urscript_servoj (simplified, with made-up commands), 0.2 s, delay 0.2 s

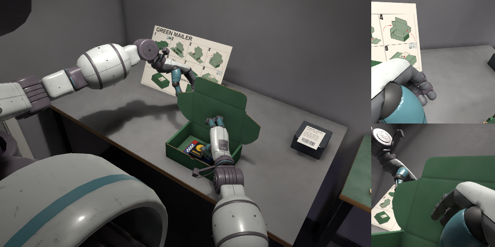R joints 29 26 -44 92 36 -1 15, 707 50 100, 48 65 -59, 64 20 74, 82, tips 23 8 151, 30 110 154, 6 110 154. L joints 55 38 -41 74 76 -59 26, 814 211 165, -18 -59 -79, -98 7 17, 65, tips 21 -16 153, 30 -101 155, 6 -101 155. Torso joints 562. Base. Camera -34 -365 900, 62 43 -66, 58 -81 2
right: servoj([0.5042, 0.4546, -0.7661, 1.6068, 0.6296, -0.0187, 0.2667])
right: rq_move(80)
right: set_thumb([0.023, 0.008, 0.151])
right: set_index([0.030, 0.110, 0.154])
right: set_middle([0.006, 0.110, 0.154])
left: servoj([0.9552, 0.6568, -0.7137, 1.2902, 1.3179, -1.0345, 0.4479])
left: rq_move(115)
left: set_thumb([0.021, -0.016, 0.153])
left: set_index([0.030, -0.101, 0.155])
left: set_middle([0.006, -0.101, 0.155])
set_torso([0.562])
set_base([0.000, 0.000, 0.0000])

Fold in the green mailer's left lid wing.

right: servoj([0.5071, 0.4575, -0.7736, 1.5988, 0.6315, -0.0127, 0.2679])
right: rq_move(49)
right: set_thumb([0.019, -0.007, 0.149])
right: set_middle([0.006, 0.110, 0.155])
left: servoj([0.7495, 0.7334, -0.6012, 1.5068, 1.3421, -0.8148, 0.5368])
left: rq_move(144)
left: set_thumb([0.021, -0.023, 0.153])
left: set_index([0.030, -0.094, 0.155])
left: set_middle([0.006, -0.094, 0.155])
set_base([0.000, 0.000, -0.0002])
